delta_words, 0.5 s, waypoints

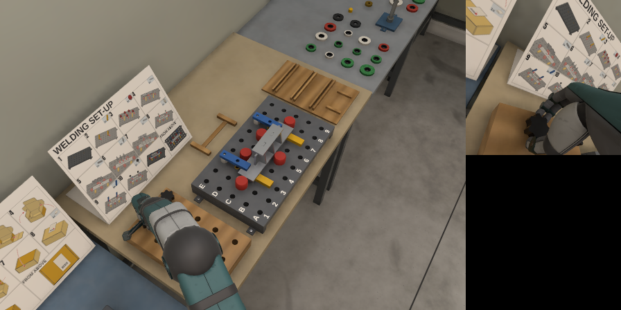R -254 1160 630, 0 100 0, -47 0 88, 35, tips 15 20 124, 24 70 125, 7 70 125. Base. Camera 2050, 0 80 60, 100 0 0

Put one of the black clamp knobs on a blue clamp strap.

R right 1 up 45 near 1 close 16t501517497i499491499m500494498
